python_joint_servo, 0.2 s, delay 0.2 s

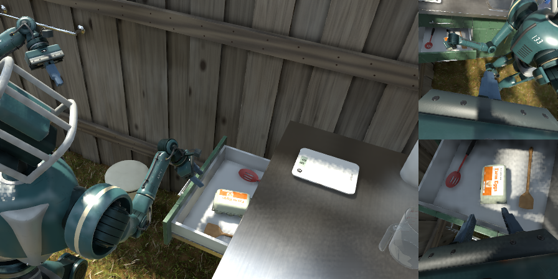R joints 32 -13 -2 83 -45 -97 -124, 566 -244 155, 29 -53 -80, -88 -47 -1, 58. L joints 129 57 -103 83 -21 99 -68, 392 217 550, -28 -71 -64, -94 35 1, 0. Torso joints 299. Camera -350 -649 1169, 72 30 -63, 42 -91 5
right.servo_j([0.561, -0.234, -0.034, 1.454, -0.781, -1.690, -2.161])
right.gripper.move(0.058)
left.servo_j([2.246, 0.993, -1.790, 1.457, -0.363, 1.730, -1.185])
left.gripper.move(0.000)
torso.move(0.299)

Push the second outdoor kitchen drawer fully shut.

right.servo_j([0.455, -0.217, -0.289, 1.593, -0.697, -1.728, -2.198])
right.gripper.move(0.004)
left.servo_j([2.246, 0.994, -1.790, 1.459, -0.364, 1.728, -1.185])
